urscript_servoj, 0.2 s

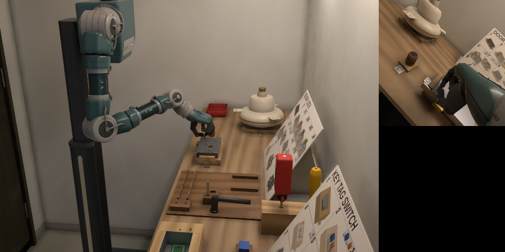R joints -2 14 -47 112 -16 -61 37, 390 65 49, 13 7 -99, 94 30 15, 0, tips 18 35 107, 19 53 108, 6 45 62, -10 43 55, -22 42 51. Torso joints 890. Base. Camera 578 -1538 693, -15 93 -35, 99 15 -2
servoj([-0.0390, 0.2452, -0.8170, 1.9531, -0.2767, -1.0616, 0.6372])
rq_move(255)
set_thumb([0.018, 0.035, 0.107])
set_index([0.019, 0.053, 0.108])
set_middle([0.006, 0.045, 0.062])
set_ring([-0.010, 0.043, 0.055])
set_little([-0.022, 0.042, 0.051])
set_torso([0.890])
set_base([0.000, 0.000, 0.0000])

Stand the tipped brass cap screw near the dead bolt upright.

servoj([-0.0408, 0.2462, -0.8167, 1.9466, -0.2782, -1.0554, 0.6391])
rq_move(254)
set_thumb([0.019, 0.041, 0.104])
set_index([0.019, 0.048, 0.105])
set_middle([0.006, 0.044, 0.063])
set_ring([-0.011, 0.042, 0.056])
set_little([-0.022, 0.042, 0.050])
